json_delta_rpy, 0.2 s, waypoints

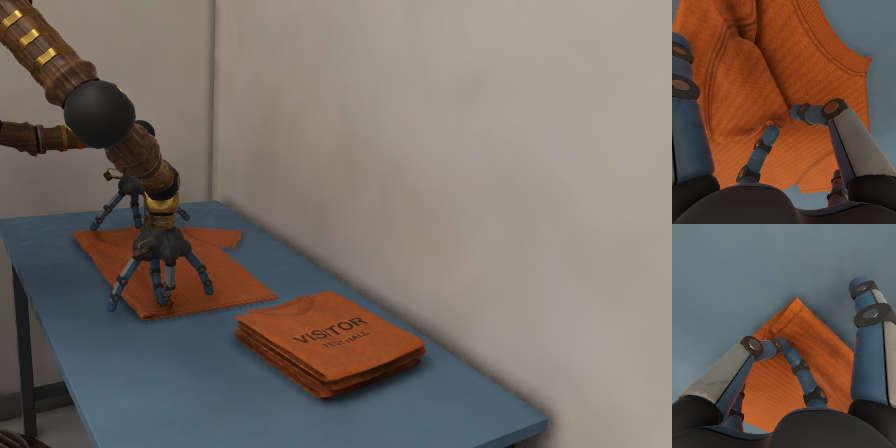R 491 -231 835, 0 0 -100, 0 100 0, 0, tips 0 -6 177, 118 0 177, 0 13 177, -116 0 177. L 594 271 848, 0 0 -100, -2 100 0, 30, tips 0 25 178, 140 0 162, 0 -24 178, -143 0 160. Base. Camera 21 -1631 1489, 53 79 -30, 84 -54 7

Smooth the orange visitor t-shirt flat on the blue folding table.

{"right": {"position": {"x": -0.1, "y": 0.3, "z": -0.2}, "rotation": {"roll": 0.1, "pitch": 0.0, "yaw": 0.3}, "thumb": {"thumb_x": 0.0, "thumb_y": 25.8, "thumb_z": -19.8}, "index": {"index_x": 0.5, "index_y": 0.0, "index_z": -0.3}, "middle": {"middle_x": 0.0, "middle_y": -37.2, "middle_z": -28.8}, "ring": {"ring_x": 0.4, "ring_y": 0.0, "ring_z": -0.1}}, "left": {"position": {"x": -0.1, "y": 0.0, "z": 0.0}, "rotation": {"roll": -0.1, "pitch": 0.2, "yaw": 0.2}, "grip": 0.16, "thumb": {"thumb_x": 0.0, "thumb_y": 0.9, "thumb_z": 0.2}, "index": {"index_x": 5.3, "index_y": 0.0, "index_z": -5.1}, "middle": {"middle_x": -0.3, "middle_y": -2.1, "middle_z": 0.4}, "ring": {"ring_x": -2.9, "ring_y": 0.0, "ring_z": -2.5}}, "base": {"forward": -0.1, "left": 0.3, "turn_left": 0.0}}
